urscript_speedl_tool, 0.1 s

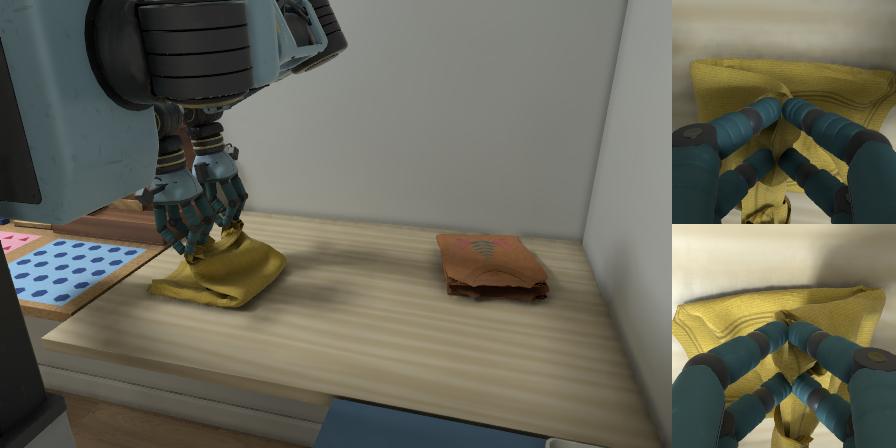R -229 355 916, 13 99 -5, 94 -13 -30, 0, tips 19 -4 132, 19 10 133, -19 11 131, -19 -1 130. L -269 355 797, 13 99 -4, -95 14 30, 0, tips 19 6 132, 19 -9 132, -19 -13 131, -19 3 131. Base. Camera 465, -1 38 93, 100 2 0

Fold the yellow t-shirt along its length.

speedl(in_tool([-0.002, -0.075, 0.057, -0.34, -0.07, 0.06]), a=5) # right
rq_move(255) # right
set_thumb([0.000, 0.000, 0.000]) # right
set_index([0.000, 0.000, 0.000]) # right
set_middle([0.000, 0.000, 0.000]) # right
set_ring([0.000, 0.000, 0.000]) # right
speedl(in_tool([0.003, 0.086, 0.049, 0.31, 0.01, 0.00]), a=5) # left
rq_move(254) # left
set_thumb([0.000, 0.000, 0.000]) # left
set_index([0.000, 0.000, 0.000]) # left
set_middle([0.000, 0.000, 0.000]) # left
set_ring([0.000, 0.000, 0.000]) # left
set_base([0.000, 0.000, 0.00])
